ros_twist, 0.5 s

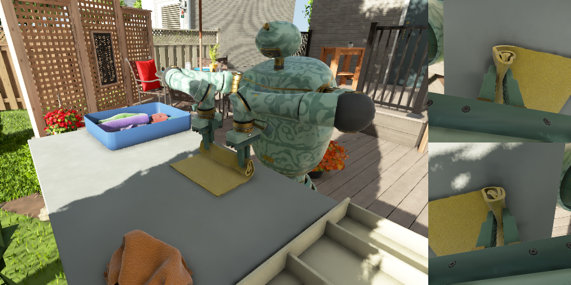R 443 -75 848, -8 0 -100, -99 -9 8, 11. L 439 111 850, -8 0 -100, 100 3 -8, 12. Base. Camera 975 620 1232, -58 -72 -39, -78 62 1

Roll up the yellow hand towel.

right_twist: {linear: {x: 0.006, y: 0.002, z: 0.007}, angular: {x: 0.00, y: 0.56, z: 0.00}}
right_gripper: {position: 0.006}
left_twist: {linear: {x: 0.006, y: 0.002, z: 0.008}, angular: {x: -0.01, y: 0.57, z: 0.00}}
left_gripper: {position: 0.007}
cmd_vel: {linear: {x: 0.000, y: 0.000}, angular: {z: 0.000}}
